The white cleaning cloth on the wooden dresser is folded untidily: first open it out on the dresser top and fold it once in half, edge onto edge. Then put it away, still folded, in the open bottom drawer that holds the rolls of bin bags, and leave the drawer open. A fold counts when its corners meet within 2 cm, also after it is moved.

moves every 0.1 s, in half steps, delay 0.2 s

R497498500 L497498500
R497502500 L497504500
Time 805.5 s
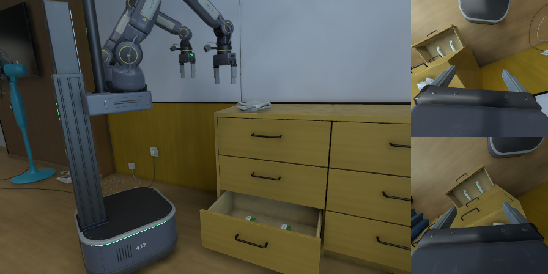C513 R521502530500600500445500584110e467395499 L475492602500600500445500584110e408393613

R497514500e502518501 L497516500e502518501
R497532500e500536500 L497532500e500536500
R497546500e502546501 L497544500e500546500
R497552500e506548502 L499552502e506548500
R499548502e506546502 L499552502e504546501
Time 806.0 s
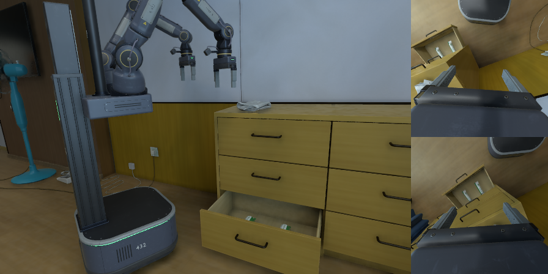C513 R521507530500600500445500584110e468398499 L475497602500600500445500584110e408397613

R499546502e504546501 L497548500e503546500
R499540502e500544500 L497540500e500544500
R497538500e500542500 L497536500e499542502
R497538500e500542500 L497538500e499542502
R497530500e496538499 L499532502e497540500
